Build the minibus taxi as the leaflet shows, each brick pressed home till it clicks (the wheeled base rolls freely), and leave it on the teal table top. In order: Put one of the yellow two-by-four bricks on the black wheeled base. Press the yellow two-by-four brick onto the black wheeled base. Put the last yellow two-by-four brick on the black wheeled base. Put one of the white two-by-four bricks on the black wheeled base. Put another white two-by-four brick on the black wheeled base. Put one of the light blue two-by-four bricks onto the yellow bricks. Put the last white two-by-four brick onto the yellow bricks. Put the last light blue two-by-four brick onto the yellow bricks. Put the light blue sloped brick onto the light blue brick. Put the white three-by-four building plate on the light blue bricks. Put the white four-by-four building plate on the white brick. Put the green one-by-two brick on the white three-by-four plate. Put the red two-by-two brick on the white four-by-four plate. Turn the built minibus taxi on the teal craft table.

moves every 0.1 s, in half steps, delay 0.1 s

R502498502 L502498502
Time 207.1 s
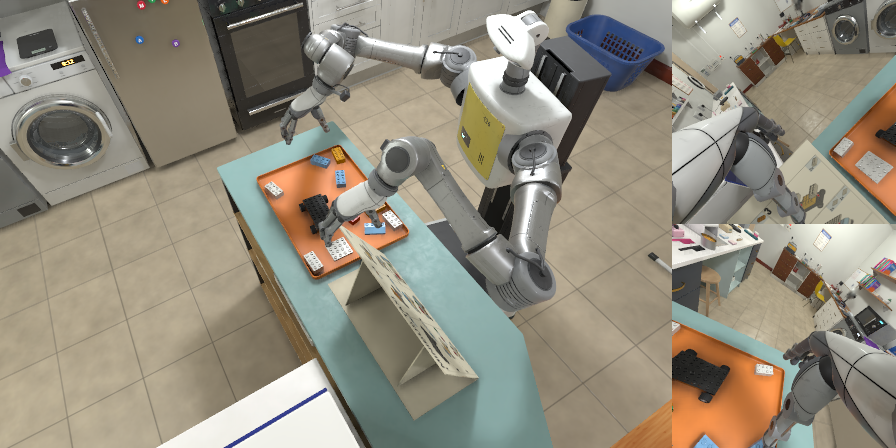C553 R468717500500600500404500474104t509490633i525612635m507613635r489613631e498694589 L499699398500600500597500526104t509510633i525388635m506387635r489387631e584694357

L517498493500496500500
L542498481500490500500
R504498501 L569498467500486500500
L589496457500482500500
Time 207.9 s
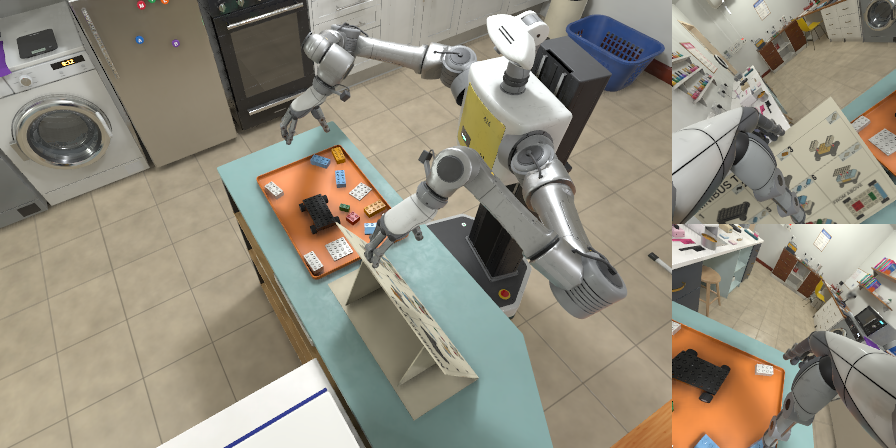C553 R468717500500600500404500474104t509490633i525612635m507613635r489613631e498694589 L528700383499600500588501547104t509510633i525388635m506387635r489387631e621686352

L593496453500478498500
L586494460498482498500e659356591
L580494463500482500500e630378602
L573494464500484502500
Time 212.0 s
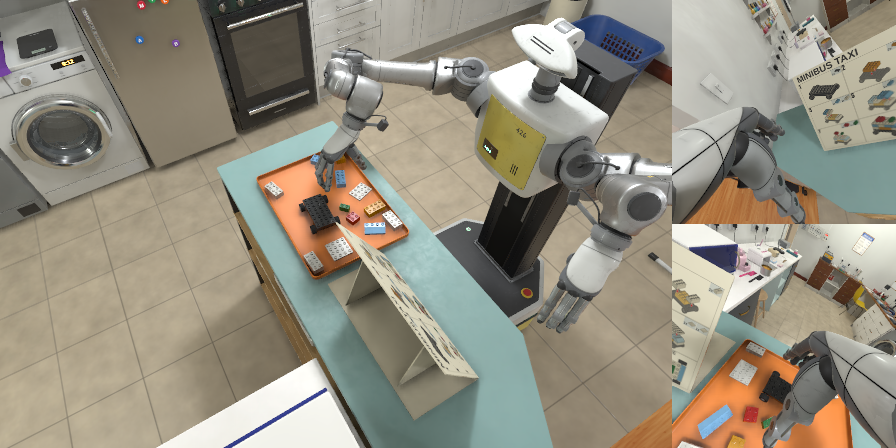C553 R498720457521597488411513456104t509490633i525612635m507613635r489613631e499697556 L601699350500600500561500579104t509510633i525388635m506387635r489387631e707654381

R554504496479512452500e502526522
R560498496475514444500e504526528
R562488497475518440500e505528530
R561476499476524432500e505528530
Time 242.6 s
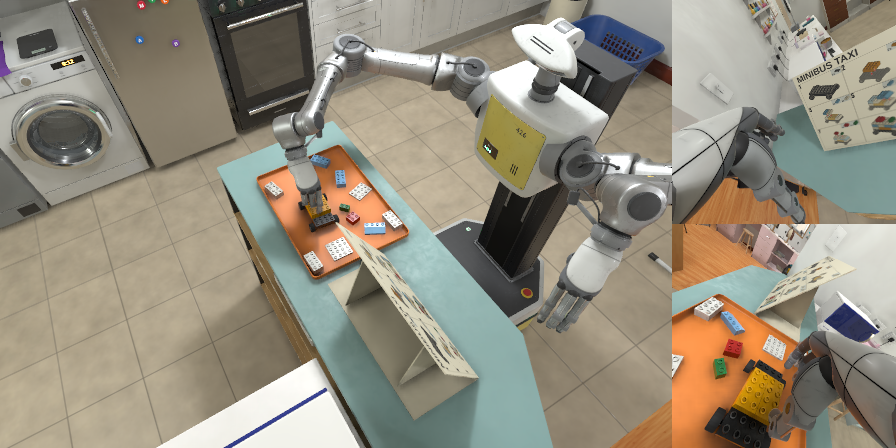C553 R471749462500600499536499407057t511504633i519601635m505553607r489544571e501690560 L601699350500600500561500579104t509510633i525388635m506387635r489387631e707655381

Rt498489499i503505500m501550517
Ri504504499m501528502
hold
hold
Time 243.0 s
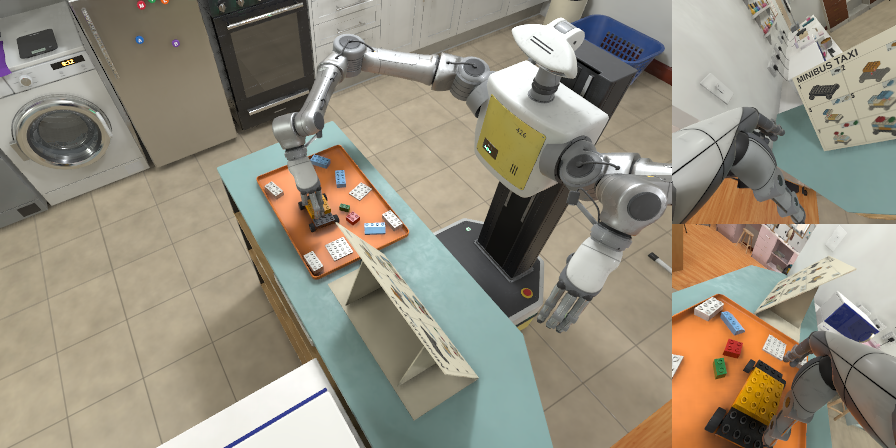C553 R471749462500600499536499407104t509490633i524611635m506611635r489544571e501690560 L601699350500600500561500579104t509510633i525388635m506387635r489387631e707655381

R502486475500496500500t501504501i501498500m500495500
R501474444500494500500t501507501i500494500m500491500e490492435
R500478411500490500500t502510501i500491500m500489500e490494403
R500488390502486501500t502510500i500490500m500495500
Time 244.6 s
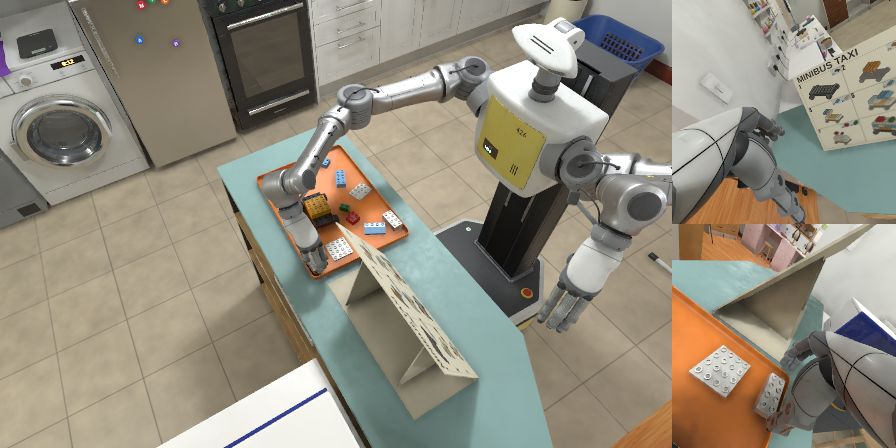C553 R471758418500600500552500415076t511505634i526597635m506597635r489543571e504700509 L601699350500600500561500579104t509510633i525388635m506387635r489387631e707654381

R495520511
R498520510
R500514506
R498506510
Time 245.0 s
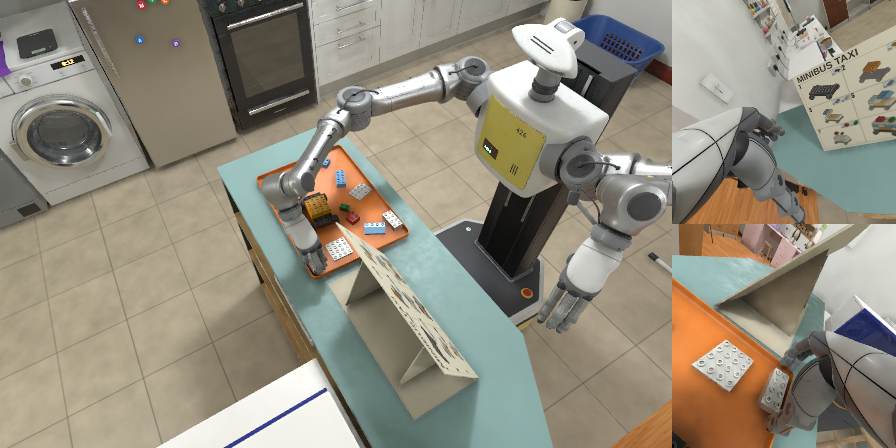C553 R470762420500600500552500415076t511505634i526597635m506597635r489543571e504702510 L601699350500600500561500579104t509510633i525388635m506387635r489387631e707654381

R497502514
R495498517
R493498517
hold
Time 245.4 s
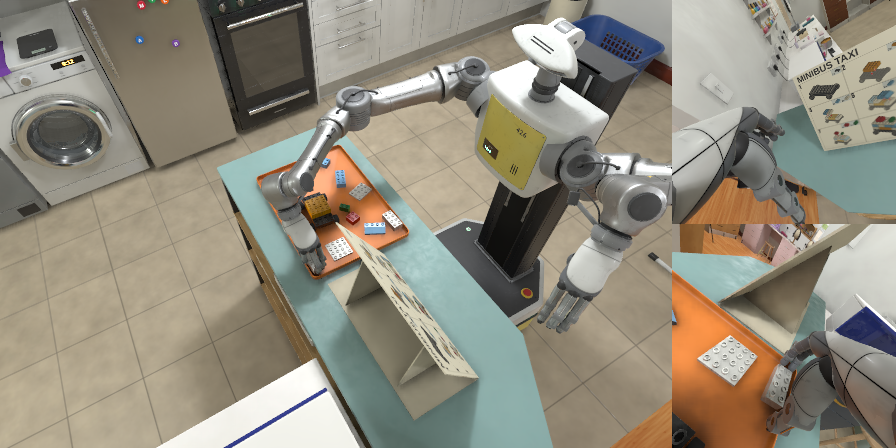C553 R468762422500600500552500415076t511505634i526597635m506597635r489543571e503703512 L601699350500600500561500579104t509510633i525388635m506387635r489387631e707654381

hold
R507498494
R511498489
R508500492
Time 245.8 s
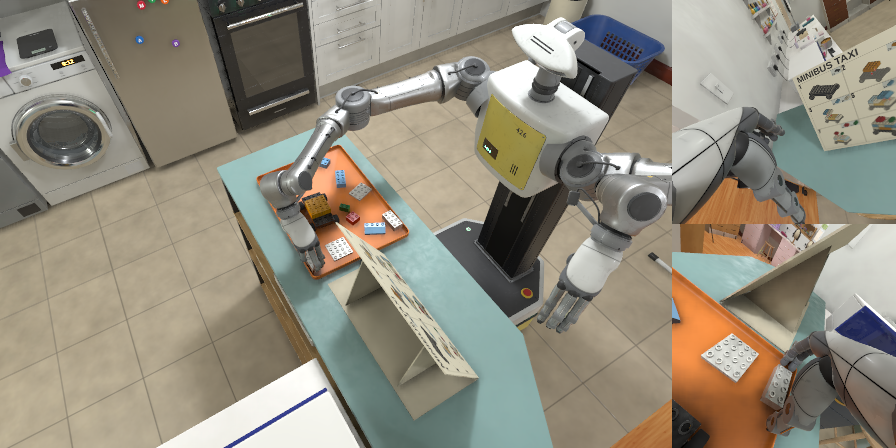C553 R469763421500600500552500415076t511505634i526597635m506597635r489543571e504703511 L601699350500600500561500579104t509510633i525388635m506387635r489387631e707654381

R503500499
R501500503
hold
R503498503
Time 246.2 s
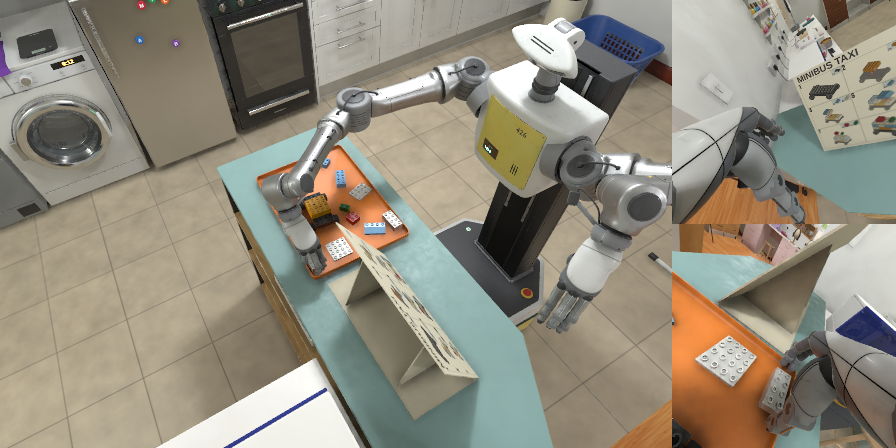C553 R469763420500600500552500415076t511505634i526597635m506597635r489543571e504703511 L601699350500600500561500579104t509510633i525388635m506387635r489387631e707654381

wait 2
R501504503
R502508501
R502508501
R502506501
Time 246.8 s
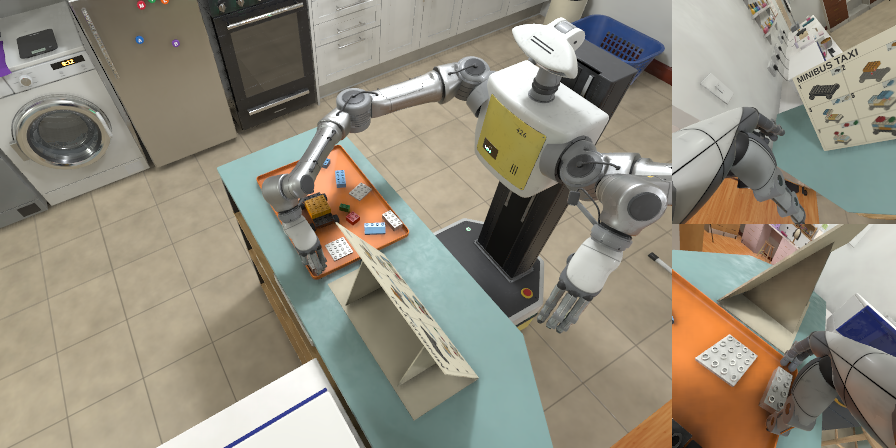C553 R469764420500600500552500415076t511505634i526597635m506597635r489543571e504704510 L601699350500600500561500579104t509510633i525388635m506387635r489387631e707654381

hold
R503500503
hold
hold
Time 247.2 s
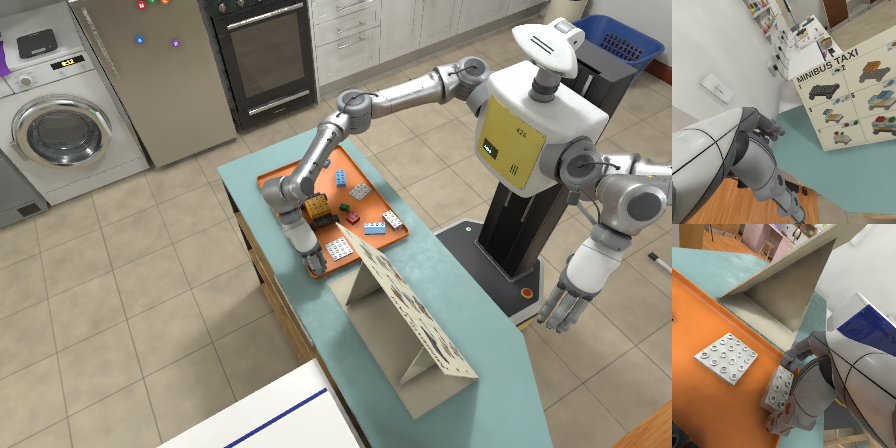C553 R469765420500600500552500415076t511505634i526597635m506597635r489543571e504704510 L601699350500600500561500579104t509510633i525388635m506387635r489387631e707654381

hold
hold
hold
R502498505
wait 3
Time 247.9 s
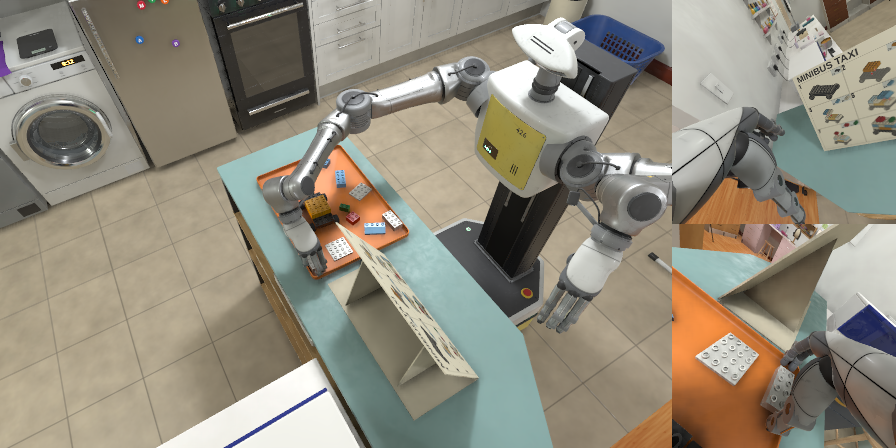C553 R469765420500600500552500415076t511505634i526597635m506597635r489543571e504704511 L601699350500600500561500579104t509510633i525388635m506387635r489387631e707654381

Rt500503500i500496500m500496500
Rt501504500i500495500m500495500
Rt501504500i500495500m500495500
Rt501504500i500495500m500495500
Rt501504500i500495500m501495500
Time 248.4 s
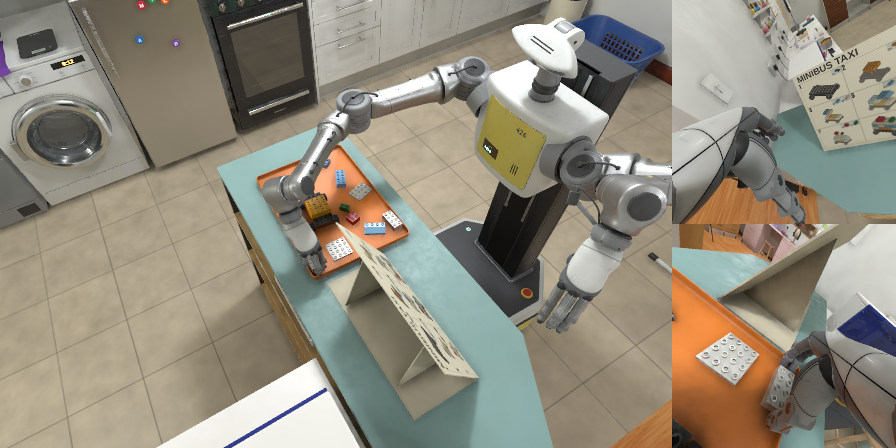C553 R469765420500600500552500415067t512508634i526592635m506592635r489543571e504704511 L601699350500600500561500579104t509510633i525388635m506387635r489387631e707654381

R502496505500504500500t501504500i500495500m501495500e501494498 Le496502494
R505482515500518500500t501504500i500495500m500495500e491480537
R506466526500536500500t500506500i500497500m500497500e481460572
R509464536500548500500t501524497i499490499m499490498r500500497
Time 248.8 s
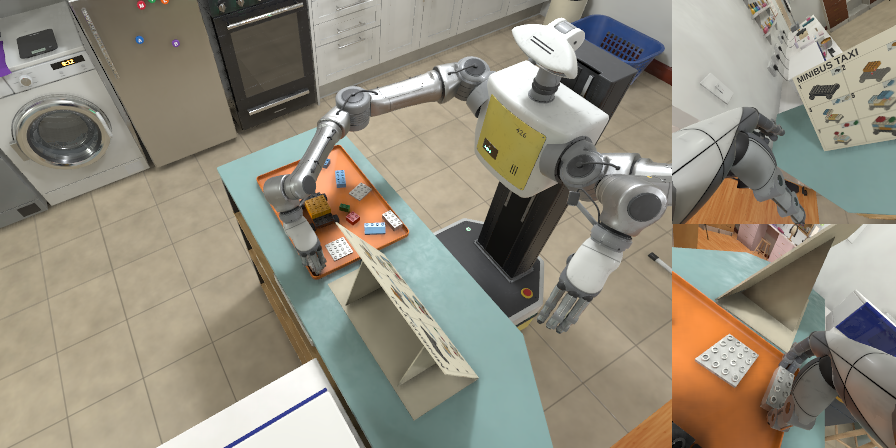C553 R470763422499600501544501410061t512510634i526587635m507587635r489543571e501699519 L601699350500600500561500579104t509510633i525388635m506387635r489387631e707654381

R512470539498552499500t503539491i498482497m499483495
R512476539498554499500t504543489i498479496m499480494r500500497
R512480539500554500500t504544488i498476496m500477494r500500497e504430558
R512480539500554500500t504543488r500500497e511422546
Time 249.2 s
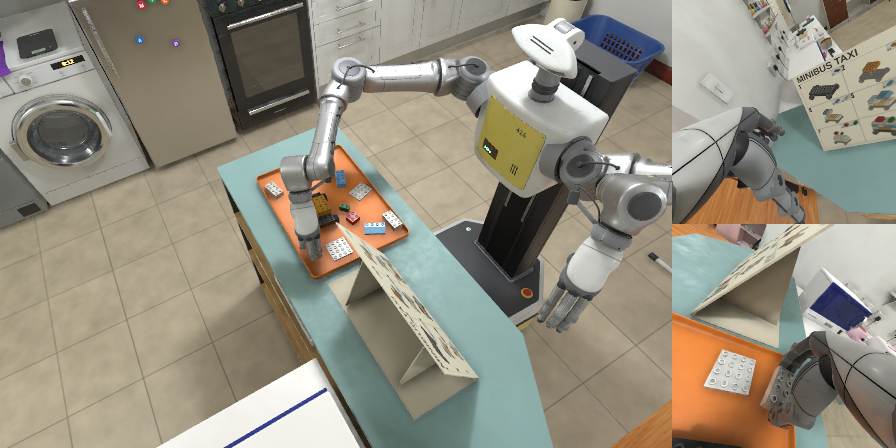C553 R472758430500600501506501400057t513514634i525587635m506587635r489544568e500685535 L601699351500600500561500579104t509510633i525388635m506387635r489387631e707654381

R513480538498554499500t504543488r500500497
R512482539498554499500t504544488r500500497
R512484539498554499500t504544487r500501497
R513482538500556500500t504544487r500501497
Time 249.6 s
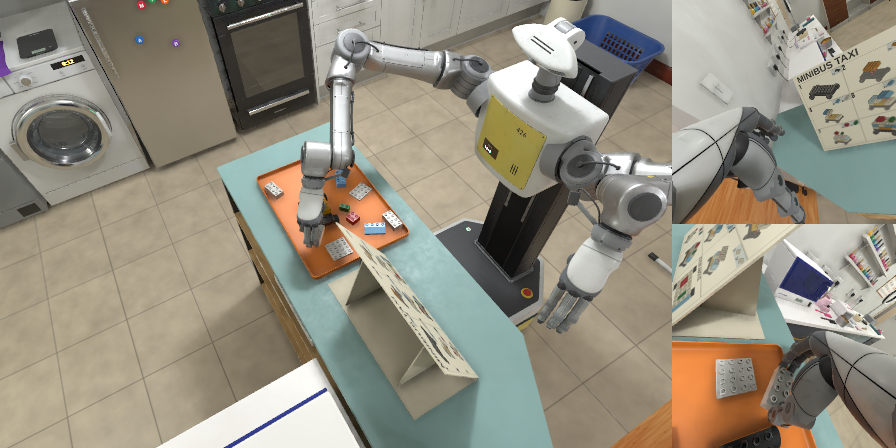C553 R474754438500600500466500406057t512513634i526586636m508587635r489544564e503673544 L601699350500600500561500579104t509510633i525388635m506387635r489387631e707654381

R513482538500556500500t504544487i498477495
R511482537498554499500t504544487r500501498
R511486537498554499500t504543488
R508490538500554500500t504544488r500501499e503492503
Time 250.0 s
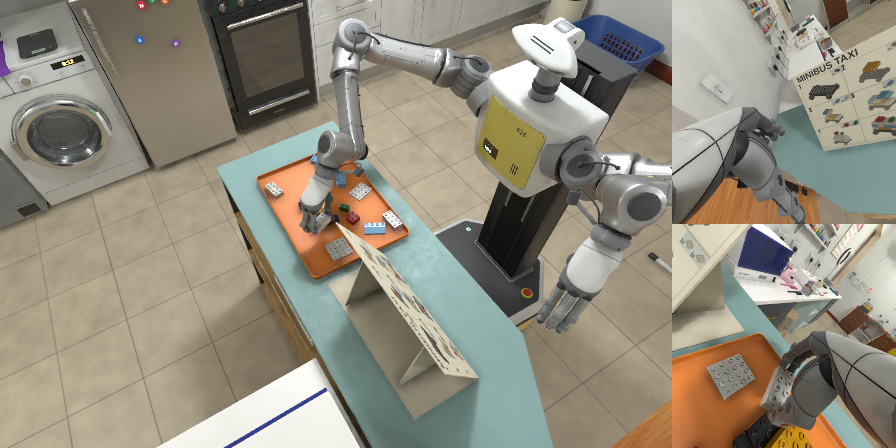C553 R476750446500600499432499427057t512513634i526586635m508587635r489545561e504672550 L601699350500600500561500579104t509510633i525388635m506387635r489387631e707654381

R509496536502554501500t504544488r499501499e503488493
R509506530503544499500t504544488
R508516523503534499500t504544488
R503516514t504544488
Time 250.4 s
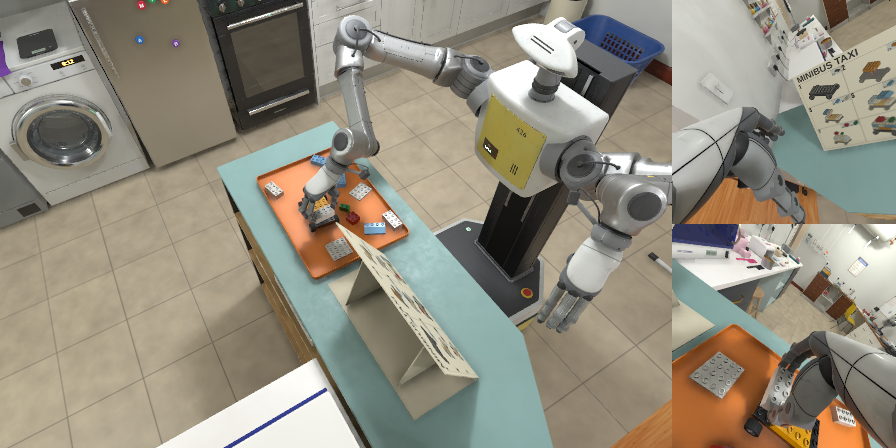C553 R478751452500600499411500455057t512513634i526586635m508587635r488546560e504671550 L601699350500600500561500579104t509510633i525388635m506387635r489387631e707654381

R501506507500506500500t504544488
Rt504544488
Rt504544488
R500498500502500501500t504544488
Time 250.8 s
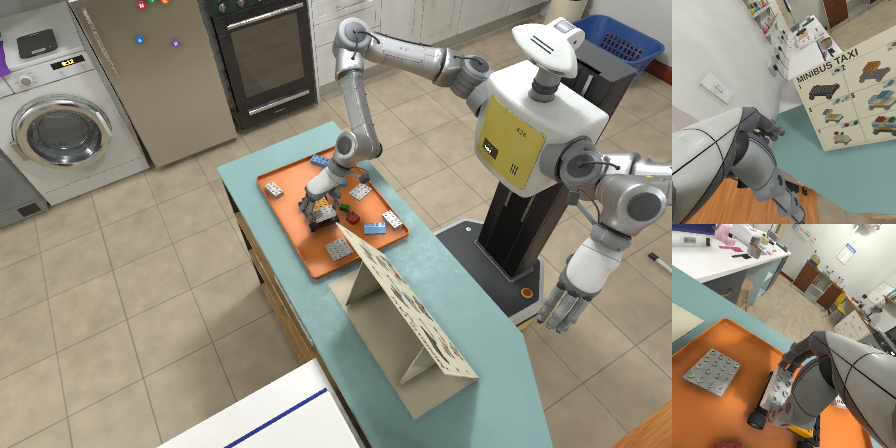C553 R478752453500600500408500460057t512513634i526586635m508587635r488546560e504672549 L601699350500600500561500579104t509510633i525388635m506387635r489387631e707654381

R499506502502502501500t504544488
R498514504504504500500t504544488
R500516506t504544488
R500512504500502500500t504544488
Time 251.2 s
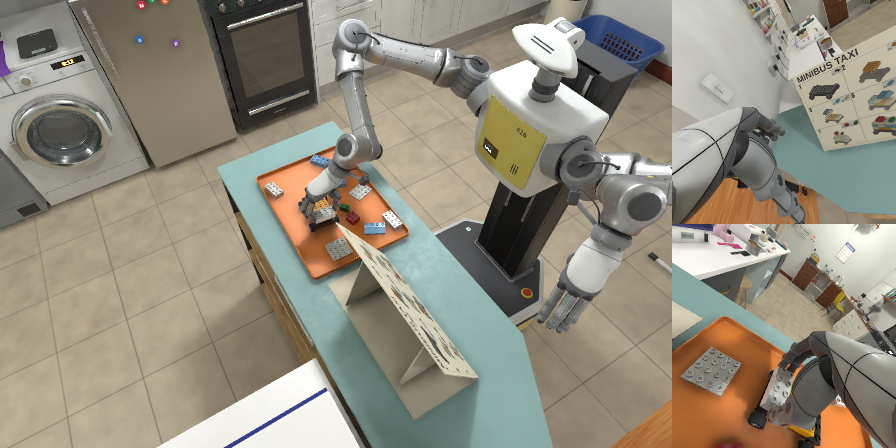C553 R478754454500600502407500462057t512513634i526586635m508587635r488546560e503673548 L601699350500600500561500579104t509510633i525388635m506387635r489387631e707654381

R500510504t504544488
R500508504t504544488
R499504502t504544488
R499504502t504544488
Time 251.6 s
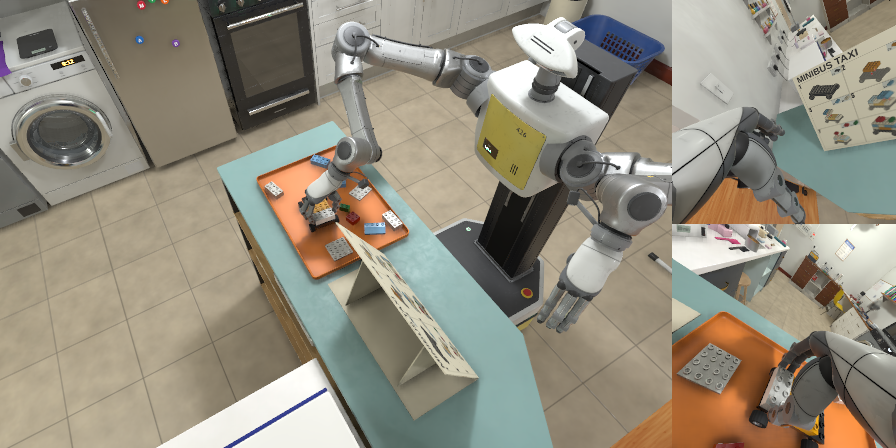C553 R478756454500600502407500463057t512513634i526586635m508587635r488546560e503674548 L601699350500600500561500579104t509510633i525388635m506387635r489387631e707654381

R499508502496500498500t504544488
R500514504493500497500t504544488
R501526507491500496500t505544488
R500536506493500495500t505544488
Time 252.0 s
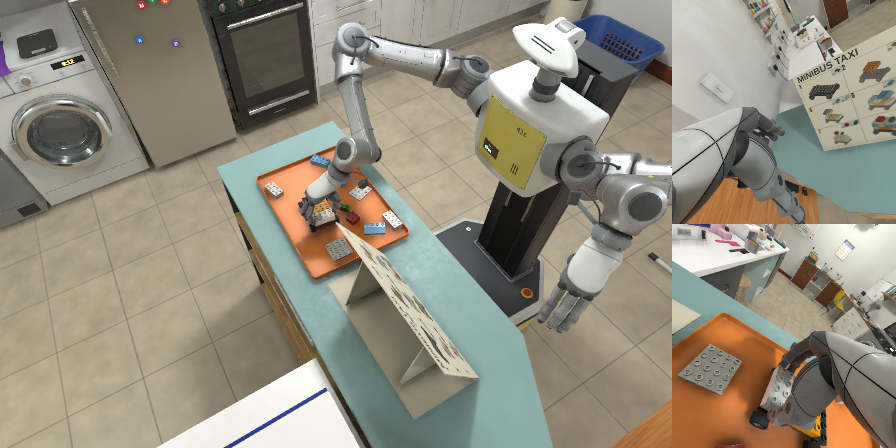C553 R478757454500600498407500462057t512513634i526586635m508586635r488546560e502677550 L602699350500600500561500579104t509510633i525388635m506387635r489387631e707654381

R500534504495500496500t504544488
Rt504545488
R501516507t504545488e501500498
R501502507t504545488e503492499
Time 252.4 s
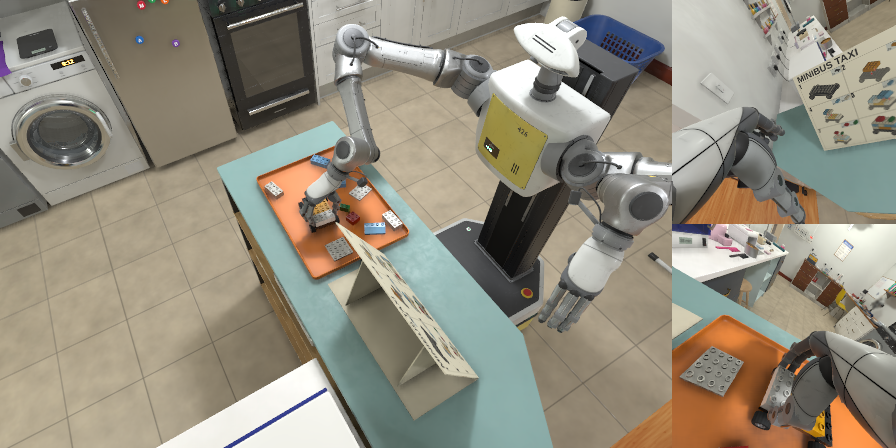C553 R478758453502600495407499462057t512513634i526586635m508586634r488546560e502677551 L602699350500600500561500579104t509510633i525388635m506387635r489387631e706654381

R502500505t504545488
Rt504545488
Rt504545487
Rt504545488
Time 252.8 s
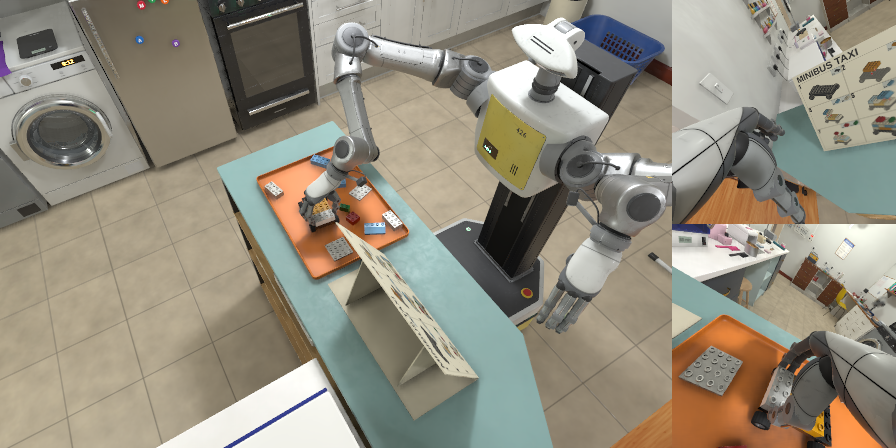C553 R478758454502600495407500462057t512513634i526586635m508586635r488546560e502676551 L601699350500600500561500579104t509510633i525388635m506387635r489387631e707654381

Rt504545488
Rt503535493i498483498m499484496
R503500503t501512499i499494500m500494499
Rt500499500i500501500m500500501
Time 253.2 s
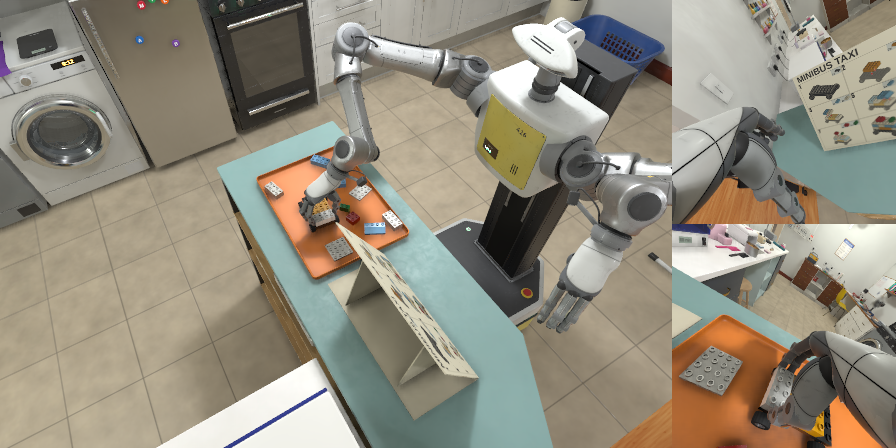C553 R478758454502600495407500462058t512513634i526586635m508586635r488546560e503676551 L601699350500600500561500579104t509510633i525388635m506387635r489387631e707654381

R501498503m500500501
Rm500501500
Rt500500499i500501500
R501496503t500498500i500503500m500502499
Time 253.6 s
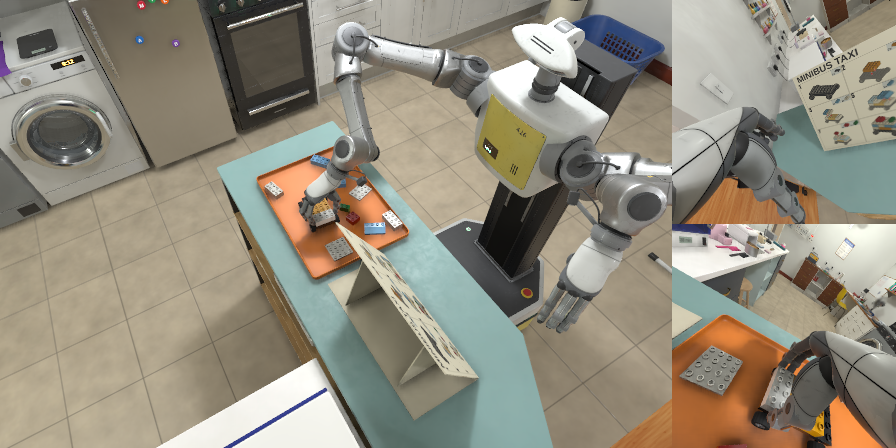C553 R478758454502600495407500462062t512510634i526588635m508589635r488546560e503676551 L601699350500600500561500579104t509510633i525388635m506387635r489387631e707654381

R501492503t499494500i500507500m500506500r500499503
R500486504500502500500t499493500i499509500m499510500r500499506
R492466510500508500500t499494500i499510500m499511500r501499506
R481450520500516500500t499495500i499507500m499508500r501499506
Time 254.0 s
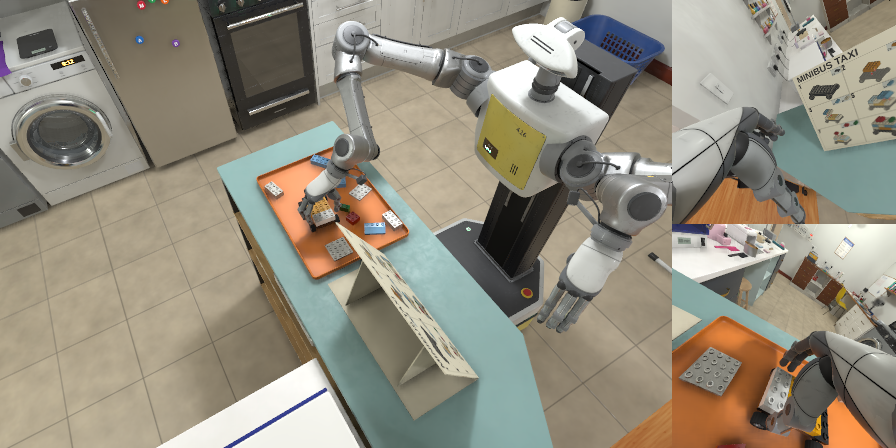C553 R477754455502600495406500465079t511503634i526598635m507598635r489545565e503674552 L601699350500600500561500579104t509510633i525388635m506387635r489387631e707654381

R460462540503534499500t500498500i500503500m500503500r501499505
R440486556504550500500r500499504e504486495
R431498562504558500500m500499500e501494487
R431498562504560500500e499498487
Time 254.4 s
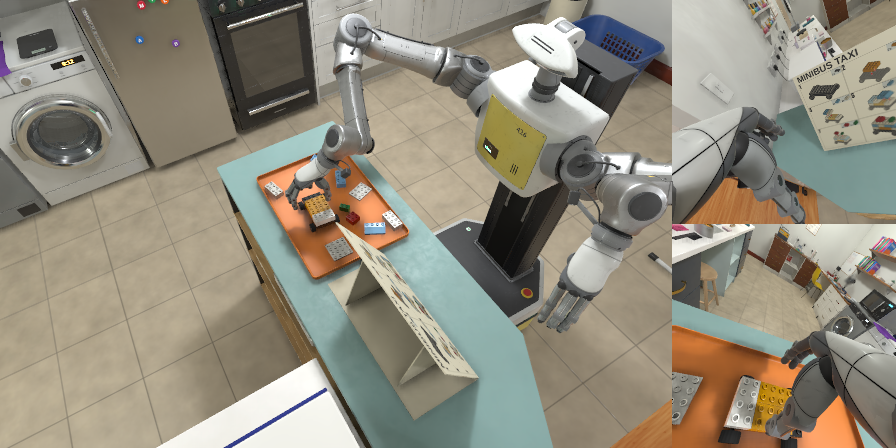C553 R465749465502600496400502497084t511501634i526601635m507601635r489544571e504671553 L601699350500600500561500579104t509510633i525388635m506387635r489387631e707654381

R432500565504560500500r500500501e498502484
R432498565504560500500e496506479
R430498564504560502500e495506474
R430502564504560502500
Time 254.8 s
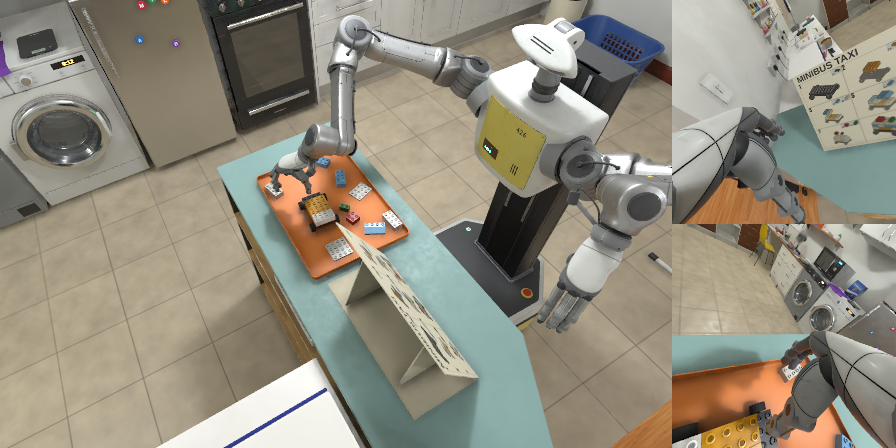C553 R450749478501600497408502540083t511501634i526601635m507601635r489544571e504671550 L601699350500600500561500579104t509510633i525388635m506387635r489387631e707654381

R433510563506560502500
R436522560506556502500
R455536542504538502500
R477544523502520501500
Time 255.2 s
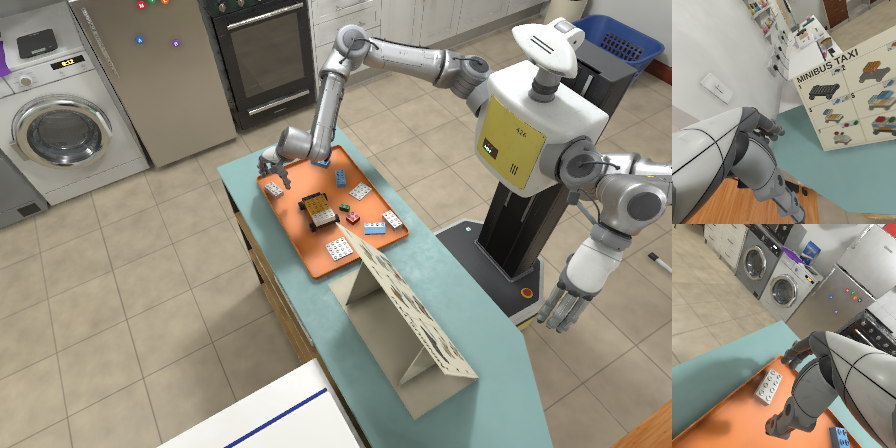C553 R437754489501600499430501571083t511501634i526601635m507601635r489544571e502677544 L601699350500600500561500579104t509510633i525388635m506387635r489387631e707654381

R494530510
hold
hold
hold
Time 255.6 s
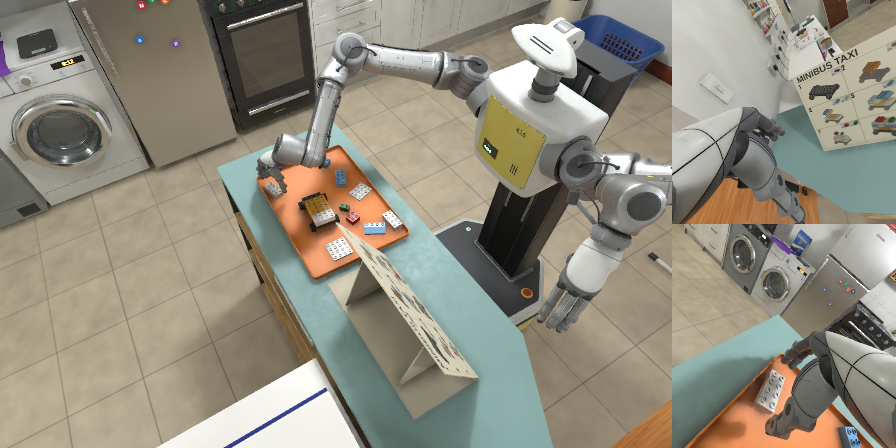C553 R436758490500600500432500574083t511501634i526601635m507601635r489544572e501679543 L601699351500600500561500579104t509510633i525388635m506387635r489387631e707654381

hold
hold
R499500502
hold
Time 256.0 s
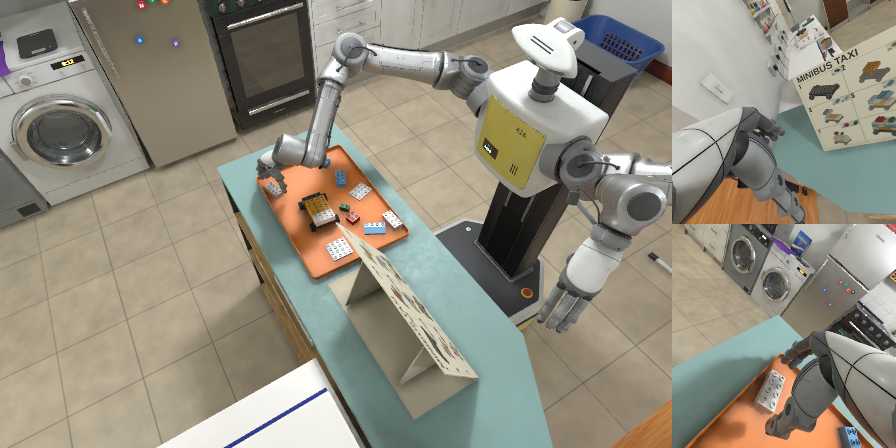C553 R436758490500600500432500573083t511501634i526601635m507601635r489544572e501679543 L601699350500600500561500579104t509510633i525388635m506387635r489387631e707654381

hold
hold
R499516502t501503500i500497500m500496500
R497532501t500508500m500497500r500500499e497514486
R499536502t500502500i500499500m500499500r500499500e495518485
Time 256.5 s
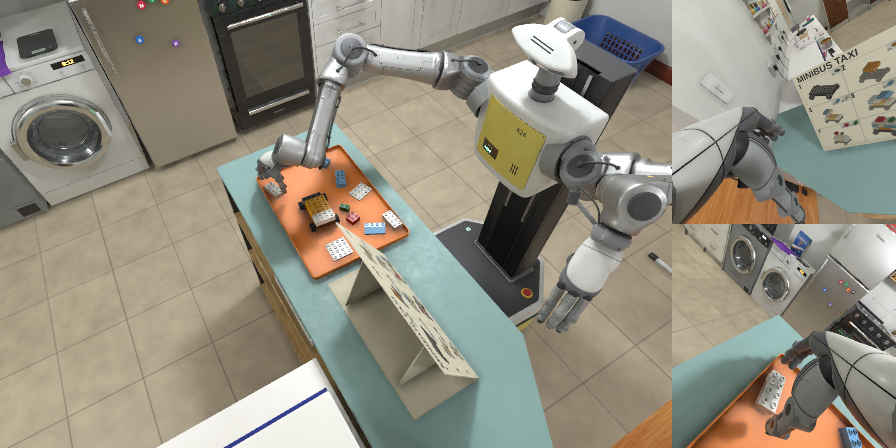C553 R436760490500600500432500573080t511503634i526599635m507599635r489544571e501681542 L601699350500600500561500579104t509510633i525388635m506387635r489387631e707654381

R501524503t500503500i500498500m500498500
R501514503t500498500i500499500m500499500
hold
Rr500501500
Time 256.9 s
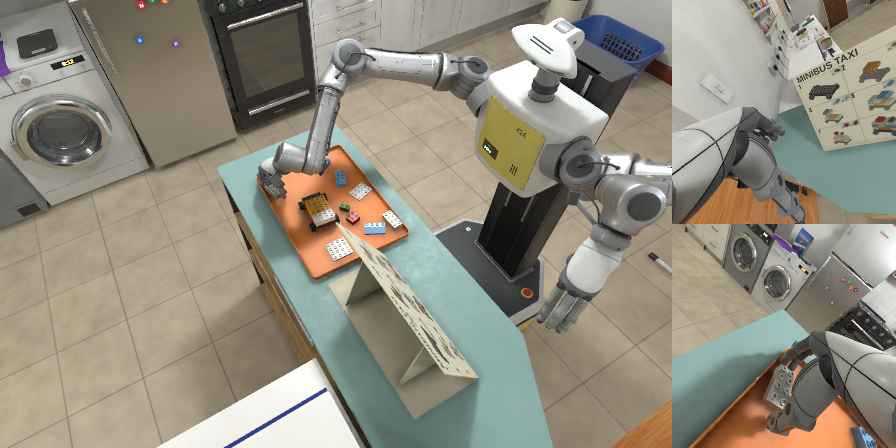C553 R435765490500600500432500573075t511506634i526597635m507597635r489543572e500683541 L601699350500600500561500579104t509510633i525388635m506387635r489387631e707654381

hold
Rt500502500i500498500m500498500
R501500503t501506500i500495500m500495500
Ri500495500m500495500
Rt501505500i500495500m500495500
Rt501505500i500495500m500495500
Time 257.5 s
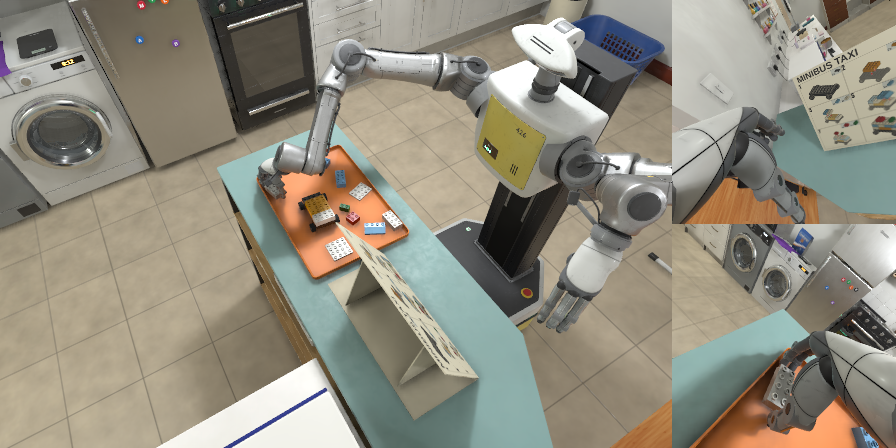C553 R435765490500600500432500573066t512510634i526593635m507592635r489544571e500683541 L601699350500600500561500579104t509510633i525388635m506387635r489387631e707654381

Rt501505500i500495500m500495500
R504496500500498500500t500500501i500495500m500495500
R517480496500484500500t500508500i500497500m500497500r500500499
R532464491499468502500t502526497i499490499m500490498r500500497
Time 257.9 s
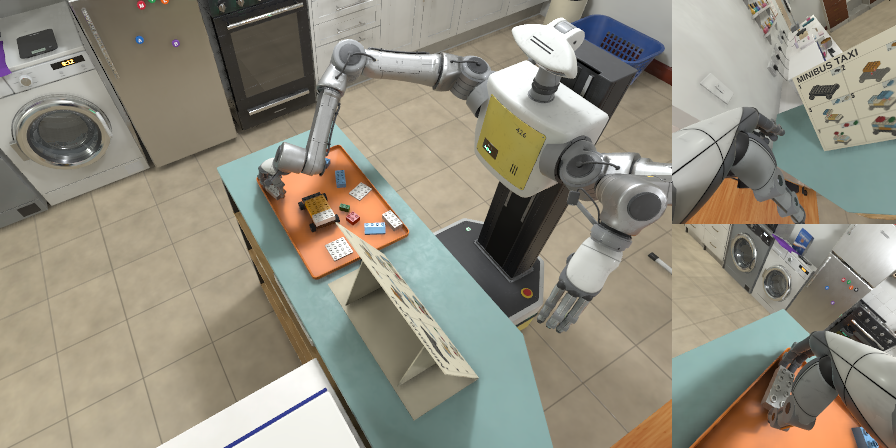C553 R436765490500600500431500572061t512510634i526588635m507588635r489544571e501682543 L601699350500600500561500579104t509510633i525388635m506387635r489387631e707654381

R542460487499456502500t504542490i498483498m499484496
R548466483500448500500t504544488i498479497m499480495r500500497
R549472481501446498500t504544487i498477496m499477494r500500497e512472544
R549474481499446497500t504543488i498476496r500500497e513474542
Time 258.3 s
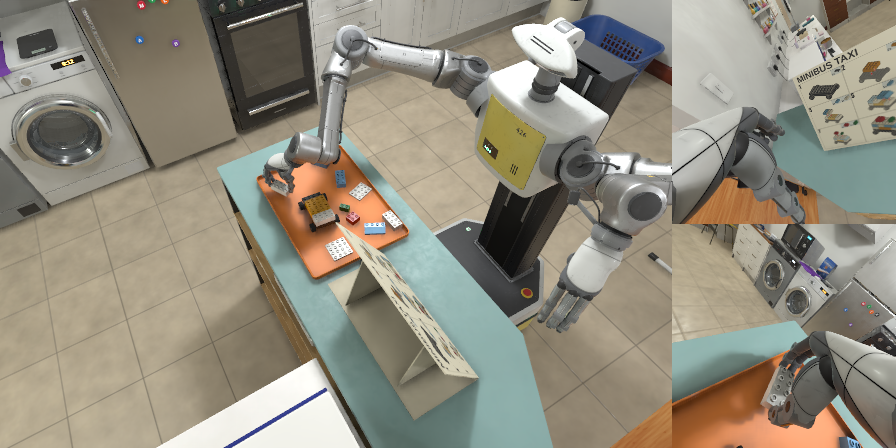C553 R445757486499600501411499545057t513515634i525588635m506588635r489544568e503675553 L601699351500600500561500579104t509510633i525388635m506387635r489387631e707654381

R549476481498448499500t504543488r500500497
R549476481498448499500t504543487r500501497
R549478481498446499500t504544487r500501497
R548478483498446499500t504544487r500501497
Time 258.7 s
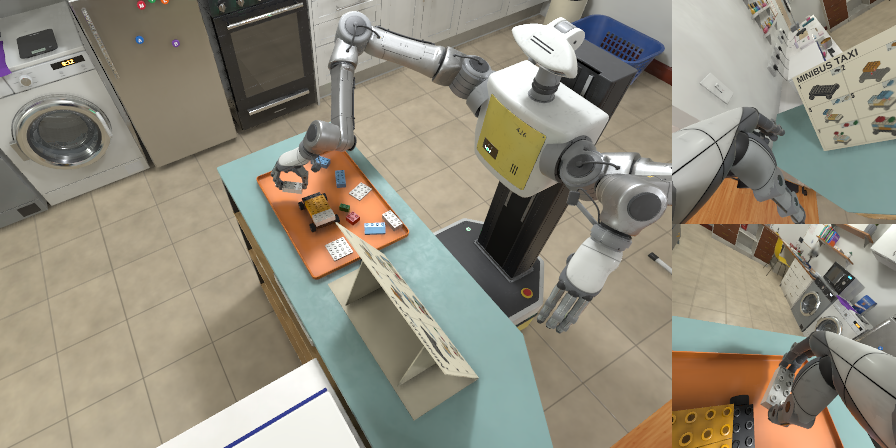C553 R456753482499600500400499507057t513515634i525588635m506588635r489544564e506672563 L601699350500600500561500579104t509510633i525388635m506387635r489387631e707654381

R548482483499446497500t504543487r500501497e513490536
R546488482501448498500t504543487e512492529
R538504486498458499500t504543487r500501499e506502518
R526518489498472499500t503543487e500510511
